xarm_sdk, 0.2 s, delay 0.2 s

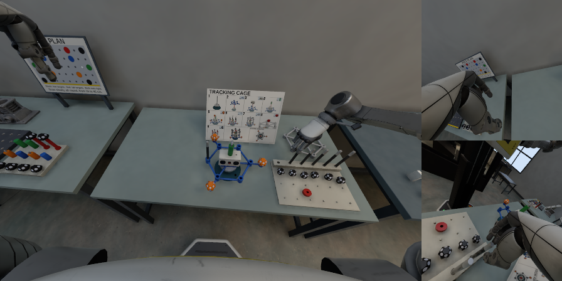R 551 -401 938, -1 0 -100, -45 89 1, 26, tips 15 29 134, 26 72 135, 7 72 135, -11 43 72. L 503 417 1312, 0 0 -100, -87 -49 0, 35, tips 13 -16 134, 16 -87 136, 7 -47 80, -11 -43 71. Base. Camera 132 2 1485, 64 2 -77, 3 -100 0
right.set_servo_cartesian([551.4, -401.3, 937.9, 179.6, -0.1, -153.0])
right.set_gripper_position(214)
right.move_thumb(15.1, 29.4, 134.2)
right.move_index(25.6, 71.9, 135.5)
right.move_middle(6.6, 71.5, 135.3)
right.move_ring(-10.7, 43.5, 71.8)
left.set_servo_cartesian([502.8, 417.0, 1312.2, -179.9, 0.0, -60.5])
left.set_gripper_position(285)
left.move_thumb(12.9, -15.6, 133.7)
left.move_index(15.8, -86.6, 135.5)
left.move_middle(6.9, -46.7, 79.8)
left.move_ring(-11.1, -43.4, 71.0)
base.move(0.0, 0.0, 0.0)

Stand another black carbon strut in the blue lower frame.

right.set_servo_cartesian([551.4, -401.2, 938.0, 179.6, -0.1, -153.0])
right.set_gripper_position(139)
right.move_thumb(15.8, 34.5, 134.4)
right.move_index(25.6, 66.9, 134.5)
right.move_middle(6.6, 66.3, 133.2)
right.move_ring(-10.6, 43.4, 71.1)
left.set_servo_cartesian([502.8, 416.9, 1312.2, -179.9, 0.0, -60.5])
left.set_gripper_position(286)
left.move_thumb(13.0, -15.3, 133.7)
left.move_index(16.3, -87.0, 135.5)
left.move_middle(6.9, -46.8, 79.7)
left.move_ring(-11.1, -43.6, 70.7)
base.move(0.0, 0.2, 0.0)
